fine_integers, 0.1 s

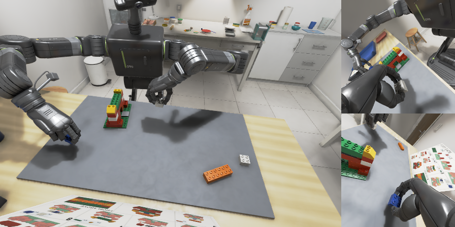R 611 -159 71, 0 0 -100, 39 92 0, 27, tips 15 26 124, 24 68 125, 6 68 125, -10 43 56, -22 42 51. L 450 148 120, 0 1 -100, 18 98 1, 27, tips 15 -27 124, 24 -69 125, 7 -69 125, -10 -42 57, -22 -41 52. Base. Camera 965 172 525, -74 3 -68, -1 100 5
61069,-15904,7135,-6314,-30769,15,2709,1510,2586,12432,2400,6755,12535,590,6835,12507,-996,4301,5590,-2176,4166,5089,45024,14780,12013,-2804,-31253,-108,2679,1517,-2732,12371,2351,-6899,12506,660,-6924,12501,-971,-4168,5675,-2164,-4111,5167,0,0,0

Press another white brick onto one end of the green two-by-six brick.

61050,-15902,7205,-6316,-30777,-10,1203,1684,3883,12130,2314,6059,12366,563,6344,12333,-1004,4312,5550,-2111,4090,5124,45354,9649,13938,-1887,-31327,35,1172,1666,-4635,11822,2252,-5948,12308,560,-6024,12201,-1068,-4247,5608,-2142,-4147,5130,4,1,2
